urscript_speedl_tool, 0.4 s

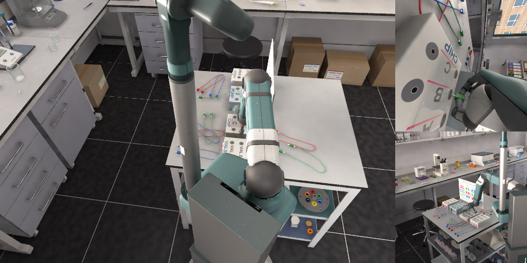R 213 1116 1075, 55 68 48, -66 1 75, 2, tips 19 34 106, 20 56 109, 6 46 63. Base. Camera 1173, -4 76 65, 100 5 0

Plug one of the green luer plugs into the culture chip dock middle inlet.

speedl(in_tool([0.011, -0.006, -0.003, 0.00, 0.00, 0.00]), a=5)
rq_move(255)
set_thumb([0.002, 0.018, -0.010])
set_index([0.003, -0.015, -0.013])
set_middle([0.000, 0.000, 0.000])
set_base([0.000, 0.000, 0.000])
